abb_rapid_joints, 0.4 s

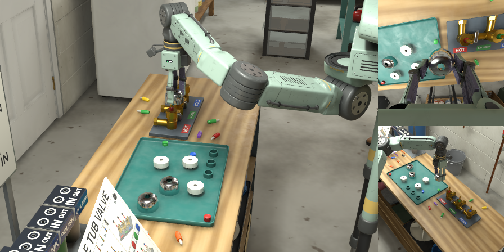R joints -54 106 76 97 -107 -102 133, 721 27 179, 0 0 -100, 1 -100 0, 56. Torso joints 560. Camera 205 1430 869, 28 -84 -47, -95 -32 1
MoveAbsJ [-53.8,105.5,76.1,96.8,-107.4,-101.8,132.7], vmax, fine, tool0;
g_MoveTo 56.0;
Set_torso [560.1];

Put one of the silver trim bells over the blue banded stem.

MoveAbsJ [-40.2,107.0,79.4,91.1,-107.4,-99.9,125.3], vmax, fine, tool0;
g_MoveTo 47.6;
